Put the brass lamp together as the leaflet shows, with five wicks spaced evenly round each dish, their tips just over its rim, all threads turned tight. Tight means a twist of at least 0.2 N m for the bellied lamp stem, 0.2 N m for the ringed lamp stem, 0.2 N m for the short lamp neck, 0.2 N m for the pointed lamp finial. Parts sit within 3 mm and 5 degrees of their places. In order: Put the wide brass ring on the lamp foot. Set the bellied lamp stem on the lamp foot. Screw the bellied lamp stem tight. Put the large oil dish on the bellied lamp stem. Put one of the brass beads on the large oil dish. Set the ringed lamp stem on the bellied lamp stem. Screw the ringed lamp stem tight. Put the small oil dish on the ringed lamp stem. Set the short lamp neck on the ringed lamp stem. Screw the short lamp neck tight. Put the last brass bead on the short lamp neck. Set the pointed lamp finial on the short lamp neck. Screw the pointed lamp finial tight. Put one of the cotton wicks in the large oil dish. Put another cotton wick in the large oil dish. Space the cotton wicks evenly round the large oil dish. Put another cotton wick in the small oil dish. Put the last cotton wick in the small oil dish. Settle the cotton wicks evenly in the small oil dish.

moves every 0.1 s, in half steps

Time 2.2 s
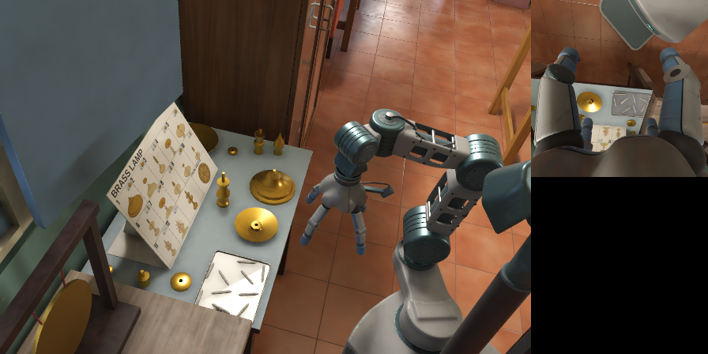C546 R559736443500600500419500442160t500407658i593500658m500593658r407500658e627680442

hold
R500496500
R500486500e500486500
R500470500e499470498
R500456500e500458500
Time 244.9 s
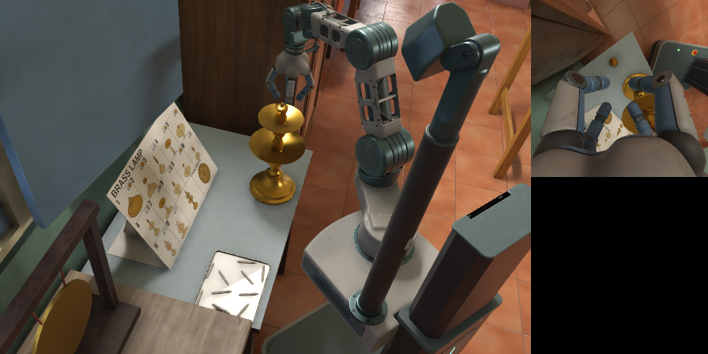C546 R536740572500600499495499400050t500465657i534500657m500534657r465500657e574655512

R486596531503492501500
R493602517
R496606506503498501500
R496606500
R497594499
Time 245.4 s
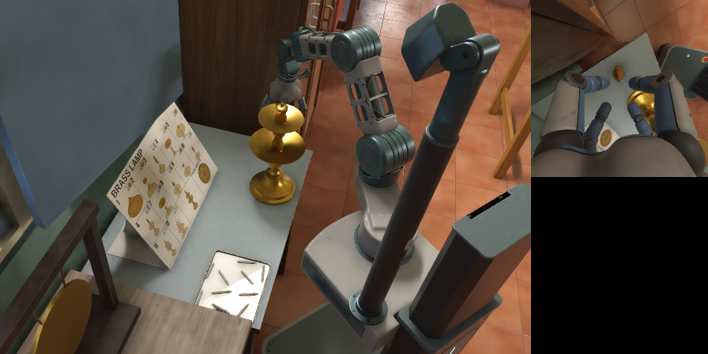C546 R535767575500600499498499400050t500465657i534500657m500534657r465500657e568664523

R499572498
R501544497
R499516498
hold
hold
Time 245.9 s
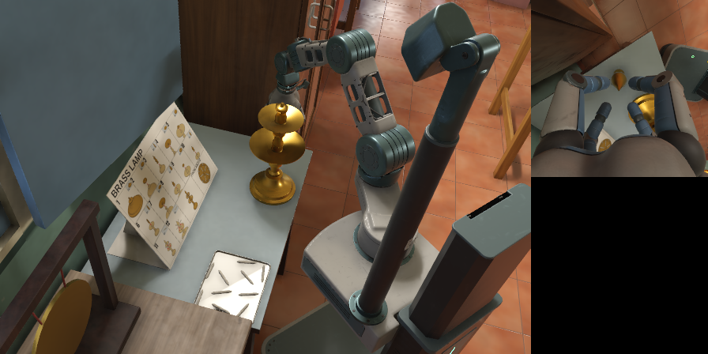C546 R535775575500600500498500400050t500465657i534500657m500534657r465500657e566668526

hold
hold
R500518500
R500536500
R500548500
R500552500
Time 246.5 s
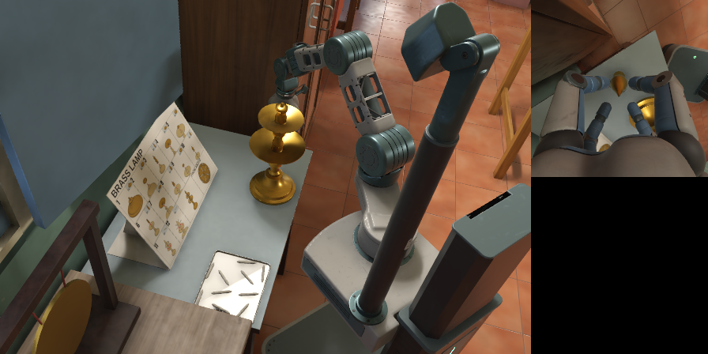C546 R535781575500600500498500400050t500465657i534500657m500534657r465500657e565671528

R500550500
R498546501500500500500
R500542500
R500540500
R500536500
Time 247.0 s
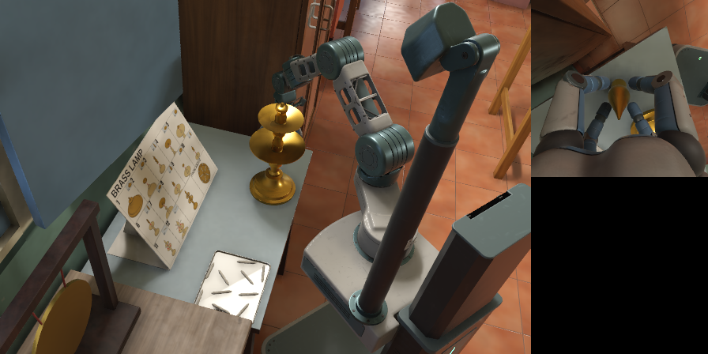C546 R534794575500600499498499400050t500465657i534500657m500534657r465500657e562678532

R500530500
R500518500
hold
hold
hold
hold
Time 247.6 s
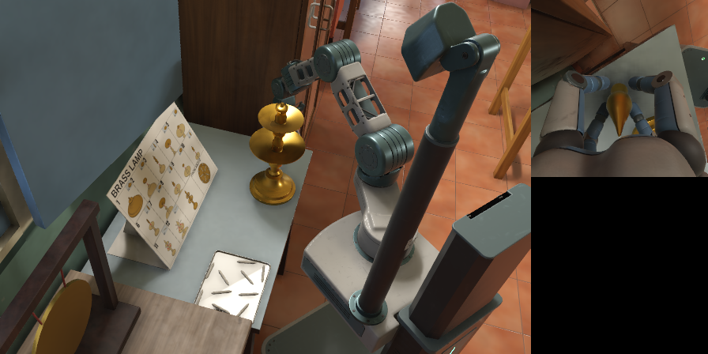C546 R534798575500600500498500400050t500465657i534500657m500534657r465500657e561680534

Rt500512500i489500500m500489500r511500500
hold
Rt500512500i489500500m500489500r512500500
Rt500503499i496500499m500496499r505500499
Rt500511495i484500493m500484493r517500493
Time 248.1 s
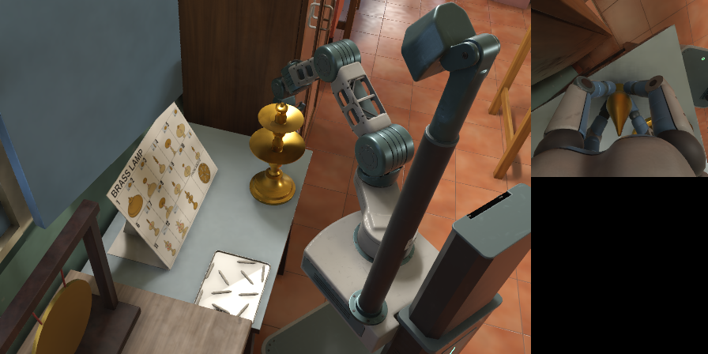C546 R534798575500600500498500400024t500478657i522500656m500522656r478500657e561680533

Rt500503499i497500499m500497499r504500499
Rt500511495i486500493m500486493r515500493
Rt500518491i475500485m500476486r525500485
R500486500t500521488i470500481m500471482r530500481
R500462500i470500481m500471481r530500480
R500432500t500523486i468500478m500469478r532500477
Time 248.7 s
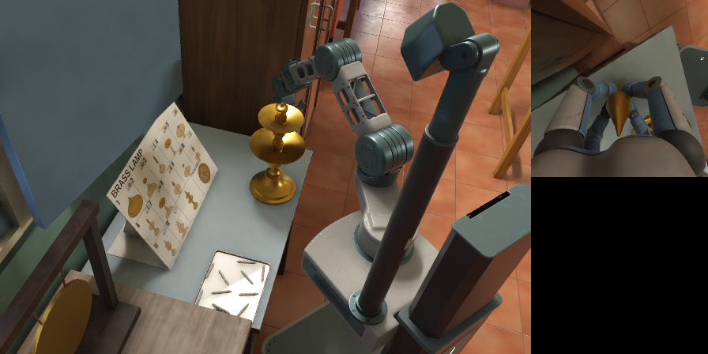C546 R534795575500600500498500400017t500482656i518500655m500518655r482500656e562678532

R502404499m500469479
R500390500t500522487r532500478
R500388500
R500388500
R500386500
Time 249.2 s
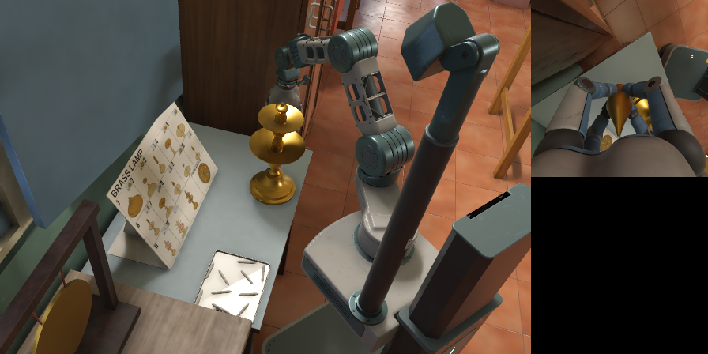C546 R534768575500600500498500400017t500482655i518500655m500518655r482500655e568665523

R501388493499496498500
R501392484499492498500
R501396470498488501500
R500400460498482501500
R500402451499480498500
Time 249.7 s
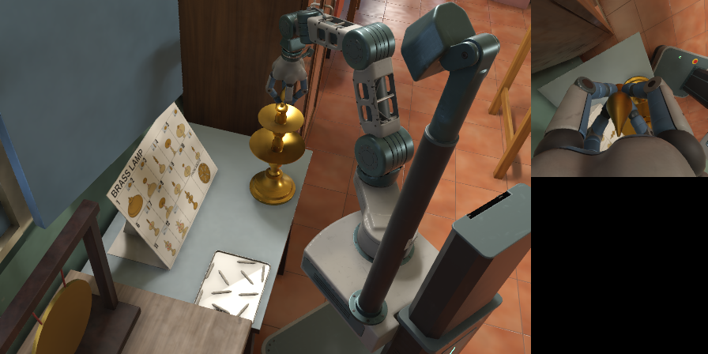C546 R535740570500600500506500400017t500482655i518500655m500518655r482500655e574655512

R497406444499478498500
R490412436500476500500
R487418428498476501500
R482424422497476499500
R477430418499474498500
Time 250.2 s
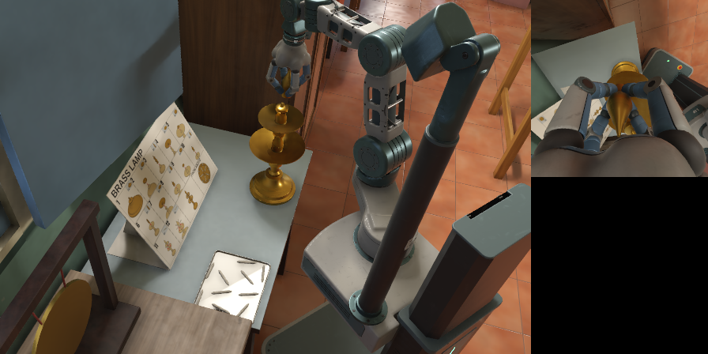C546 R532717552500600500527500404017t500482655i518500655m500518655r482500655e580649497

R478438415499470498500
R484450414497466499500m500468478
R491470431498470501500
R495490458500482500500
R497502479499490498500
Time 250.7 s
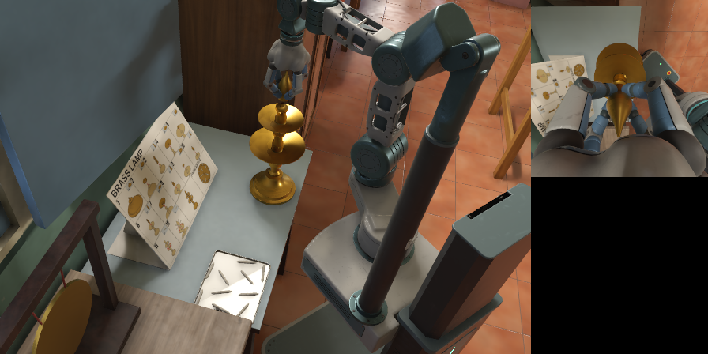C546 R529707533500600500549501413017t500482655i518500655m500518655r482500655e585647488

hold
R499500498
hold
hold
hold
R502498499
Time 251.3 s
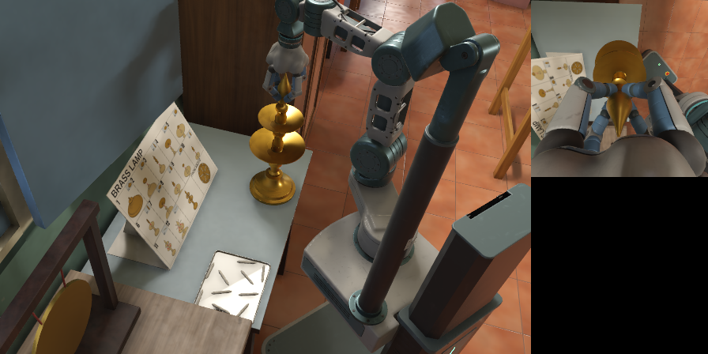C546 R529708533500600500551500414017t500482655i518500655m500518655r482500655e585647488

R502502499
R499506498
R499508498
R500508500
R502506499
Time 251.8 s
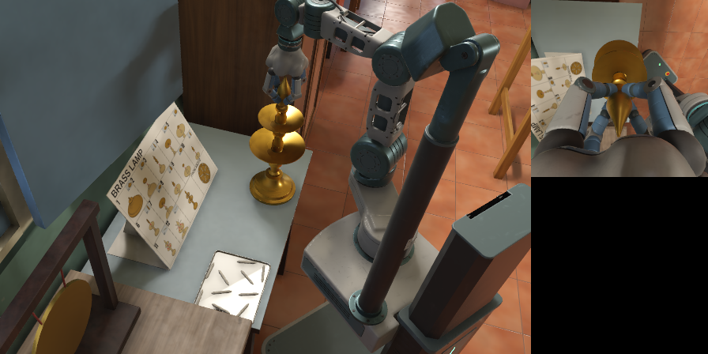C546 R529710532501600500551500414017t500482655i518500655m500518655r482500655e585647487

R502506499
R500508500
R502506499
R502496499
hold
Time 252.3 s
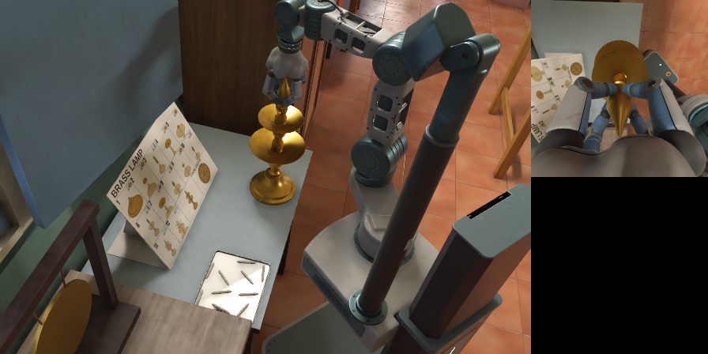C546 R528712533500600500551500414017t500482655i518500655m500518655r482500655e585647487

hold
hold
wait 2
R502498499500518500500
R502498499500542500500t500519489i471500481m501471481r528500481
R502498499500572500500t500517491i474500484m501474484r526500484
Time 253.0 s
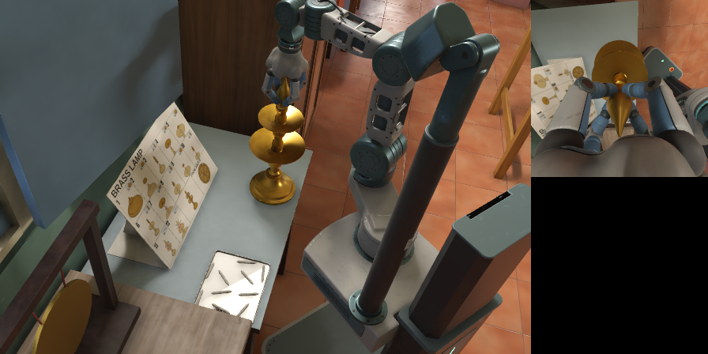C546 R528712533500600500538500408017t500482655i518500655m500518655r482500655e585647487

R502498499500598500500t500515492i476500485m501476485r524500485
R502498499500610500500t500514493i477500487m501477487r522500487
R502498499500612500500i478500487m501478487
R502498499499612498500t500513494i479500488m501479488r521500488
R502498499497612499500m501479488r520500489
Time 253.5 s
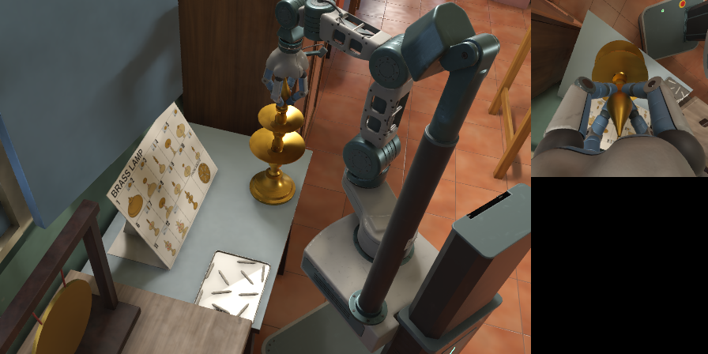C546 R529712533500600500445500417017t500482656i518500655m500518655r482500656e582647484

R501498497500612500500i480500489m501480488
R501498497500612500500t500512494m501480488
R501498497500612500500m501480488
R501498497499610498500m501480489r519500489
R501498497500610500500m501480489
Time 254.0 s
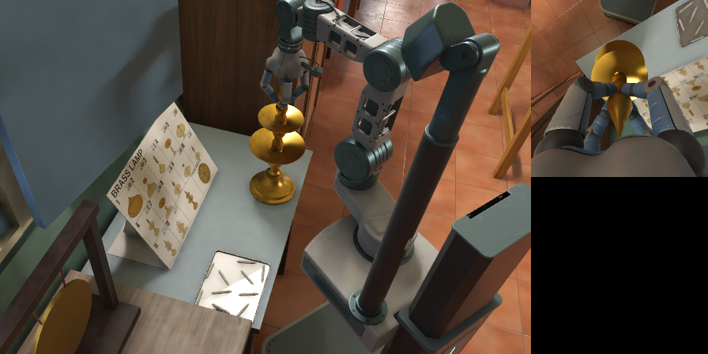C546 R529712533500600500400500506018t500482656i518500655m500518655r482500656e579647480

R502498499500612500500m501480488
R501498497500612500500m501480488
R501498497498612501500m501480488
R501498497500612500500m501480488
R501498497500612500500m501480488
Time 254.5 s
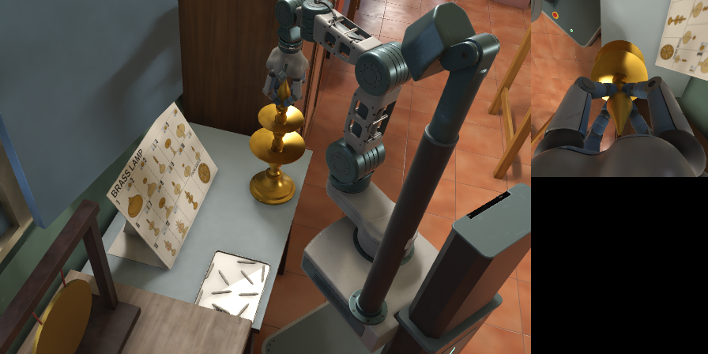C546 R529712533500600500454500589018t500482656i519500655m500518655r482500656e574647476

R501498497500612500500m501480488
R499498498500610500500i480500489m501480488
R499498498500610500500m501480488
R499498498500612500500m501480488
R499498498500612500500m501480488
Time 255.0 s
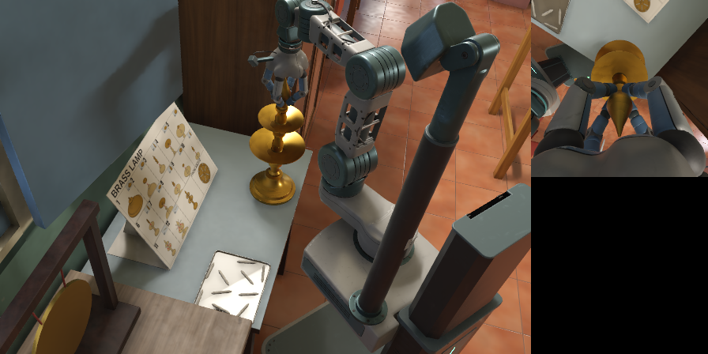C546 R529712533500600500554500584018t500482656i519500656m500518655r482500656e568647472

R499498498500612500500m501480488
R499498498502612499500m501480488
R499498498502610499500m501480489
R500498500500610500500m501480489
R502498499500608500500m502480489
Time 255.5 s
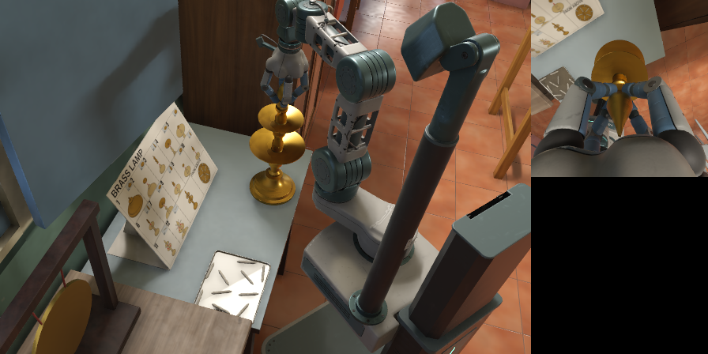C546 R529712533500600500600500497018t500482656i519500656m500518655r482500656e562647469

R499498498500590500500m502480489
R499498498500564500500m502480489
R502498499500534500500m502480489
Rm502480489
Rm502480489
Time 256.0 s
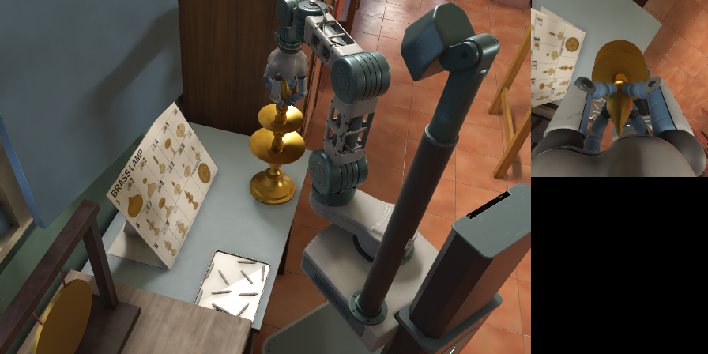C546 R529712533499600500586500448018t500482656i519500656m500518655r482500656e560647467

Rm502480489
R499500498t500509496i485500492m501485492r514500493
R499500498499496498500t500503499i495500498m500495498r505500498
R502500499499492498500t500499500i501500500m500501500r499500500
R502500499500472500500t500497500i503500500m500503500r497500500
R502502499500448500500m500503500r497500500
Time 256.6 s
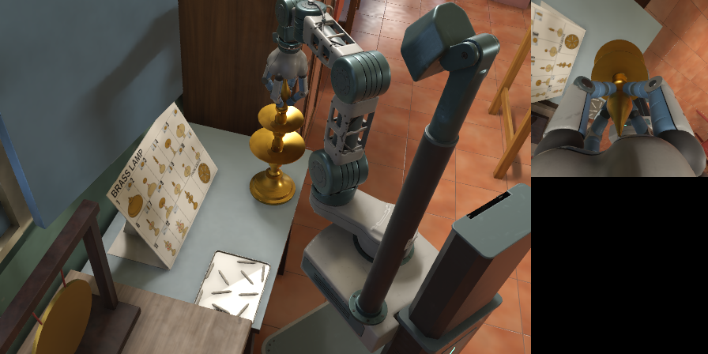C546 R529712532500600500590500457022t500479656i521500656m500520656r480500656e560647468

R500500500500420500500
R498500501500396500500m500501500
R500500500500386500500
R500500500500384500500
R500500500500384500500t500499500r499500500
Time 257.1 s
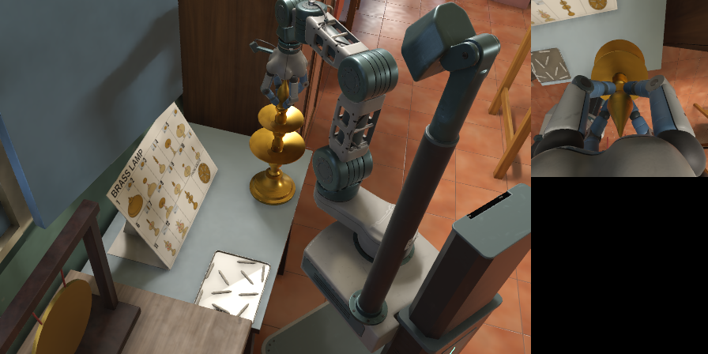C546 R529712532500600500589500546025t500478656i522500656m500522656r478500656e564647470

R501500502498384501500
R501500502498384501500t500498500i501500500m500501500r499500500
R500500500500384500500t500499500
R500500500500384500500t500498501i502500501m500502501r498500501
R500498500498384501500t500498501i502500501m500503501r498500501
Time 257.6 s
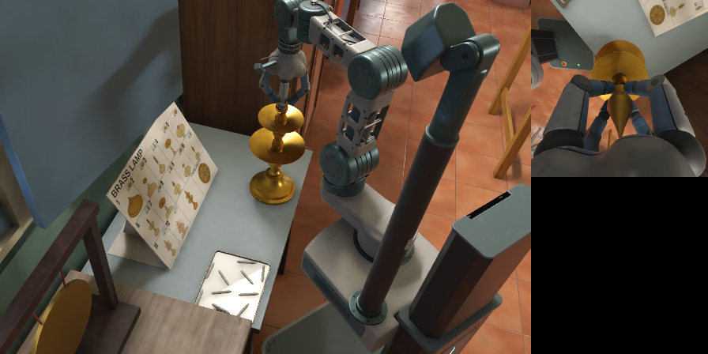C546 R528712532500600500501500600028t500476656i523500656m500523656r477500656e570647473

R501500502498384501500i503500501r498500501
R503500501500384500500i502500501m500502501r498500501
R502500499500386500500
R500500500500386500500t500499500
R498500501500384500500r499500500
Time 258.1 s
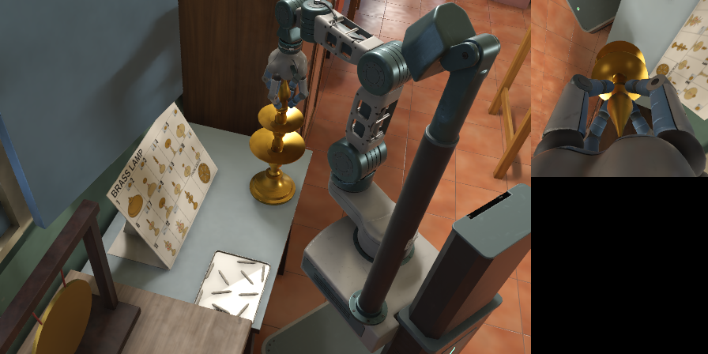C546 R529712532500600500413500549032t500474657i526500657m500526657r474500658e576647478

R500500500500384500500
R500500500498384501500
R500500500498384501500
R500500500500384500500
R500498500501384502500
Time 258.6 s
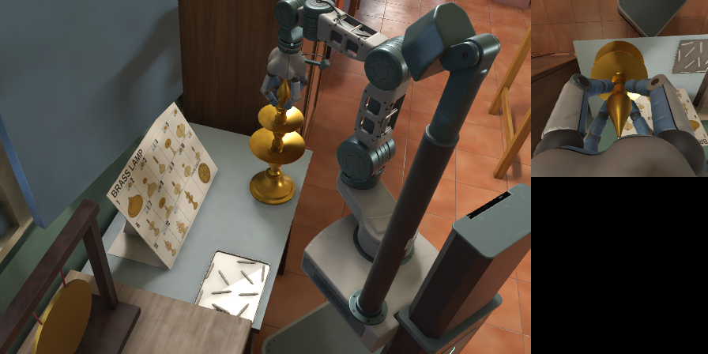C546 R529712532500600500416500445033t500474657i526500657m500526657r474500658e580647482

R500498500501384502500
R502500499500388500500
R500500500500408500500
R500500500500434500500
R500500500500466500500
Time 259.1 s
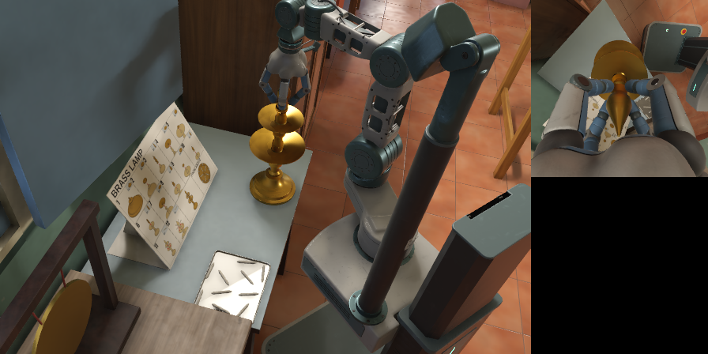C546 R529712532500600500491500400033t500474657i526500657m500526657r474500658e583647486

hold
R500500500
R501500502500500500500
hold
R500500500
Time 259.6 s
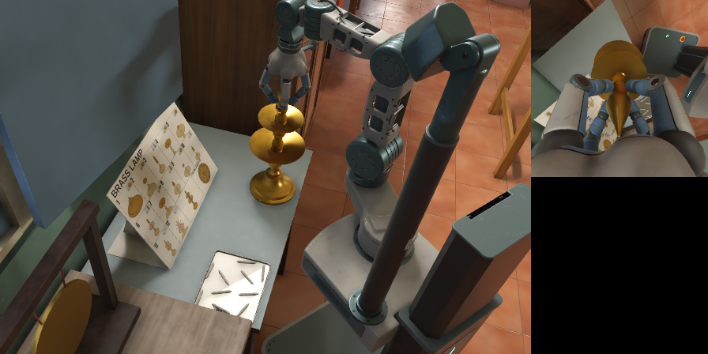C546 R529712532500600500496500400033t500474657i526500657m500526657r474500658e583647486

Rt500504500i495500500m500495500r505500500
R500500500501502502500
R500500500500506500500t500504500i495500500m500495500r505500500
R502500499500522500500t500504500i495500500m500495500r505500500
R500500500500542500500t500504500i495500500m500495500r505500500
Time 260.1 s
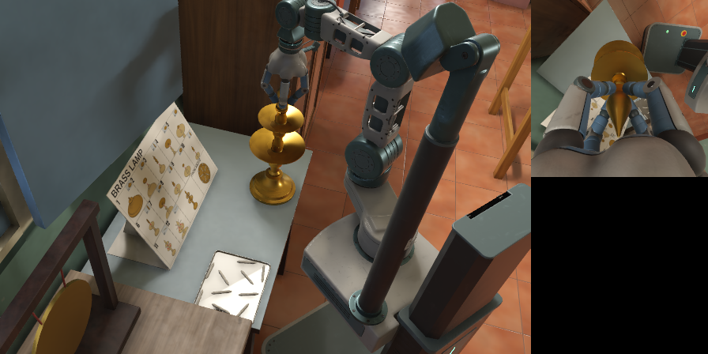C546 R529712532500600500484500401022t500479657i520500658m500520658r479500658e584647485

R500500500500574500500t500505500i495500500m500498500r501500500
R500500500500602500500t500503498i494500497m500494497r507500496
R500500500500616500500t500508495i486500492m500485492r516500491
R500500500500618500500t500514492i478500486m500477486r524500486
R500500500499618498500t500514492i477500486m500476486r524500486
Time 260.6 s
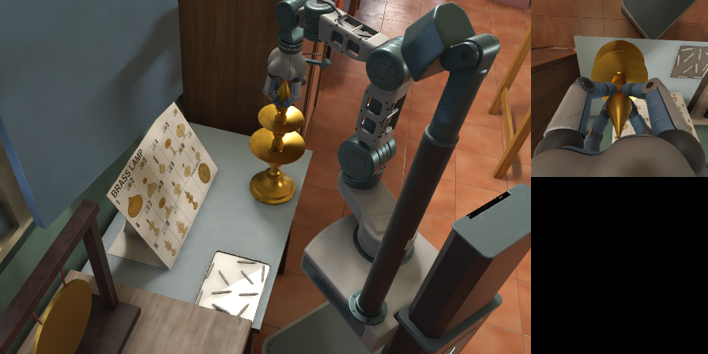C546 R529712532500600500410500457018t500481656i518500657m500518657r481500657e581647482

R500498500499618498500
R500498500500618500500t500513493m500477487
R502498499500616500500
R502498499500616500500
R502498499500618500500
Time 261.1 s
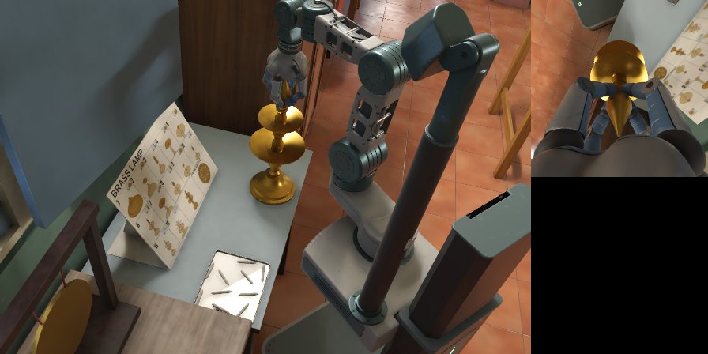C546 R528712532500600500420500560018t500481656i518500657m500518657r481500657e576647478

R502498499500618500500
R502498499500618500500
R502498499497618499500
R502498499498618501500
R502498499500616500500
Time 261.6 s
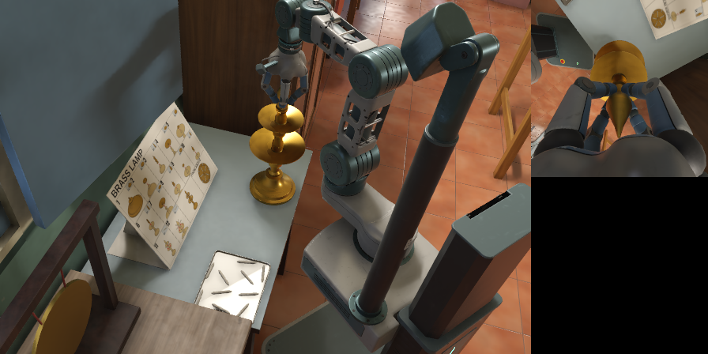C546 R528712533499600500517500598018t500481656i518500657m500518657r481500657e570647473

R501498497500616500500
R501498497499618498500
R501498497499618498500
R501498497500618500500
R501498497500616500500
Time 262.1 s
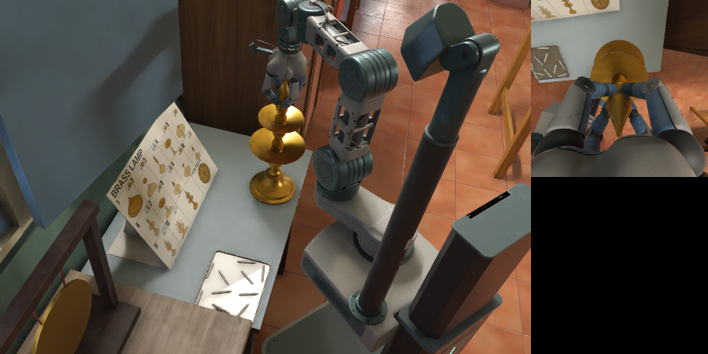C546 R529713533500600500595500530018t500481656i518500657m500518657r481500657e564647470

R501498497500616500500
R501498497500614500500
R501498497500594500500
R499498498500566500500
R499498498500536500500
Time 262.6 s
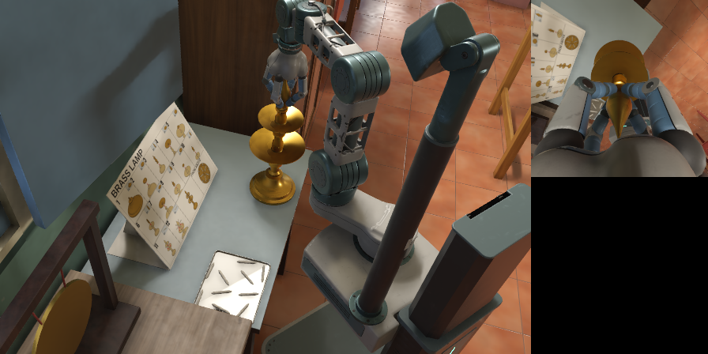C546 R529713533500600500586500449018t500481656i518500657m500518657r481500657e560647467

hold
hold
hold
R499498498500496500500t500507497i488500494m500488494r512500494
R499498498500492500500t500499500i499500500m500499500r499500500
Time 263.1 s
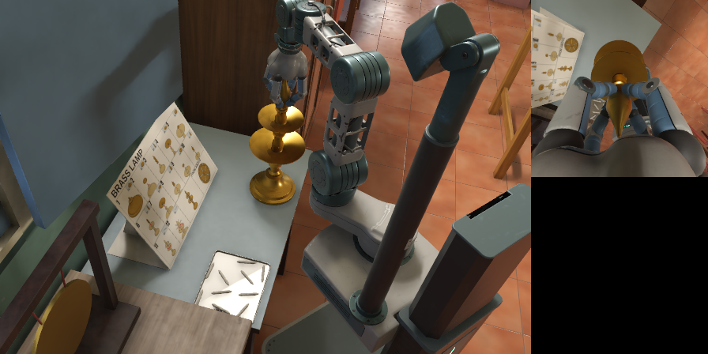C546 R529713533500600500586500449018t500481656i518500657m500518657r481500657e559647467

R499498498500472500500t500498500i502500500m500502500r498500500
R499500498500448500500t500496500i504500500m500504500r496500500
R500500500500418500500i503500499m500504499
R500500500500394500500r497500500
R500500500500384500500i502500500m500503500r498500500e527500514
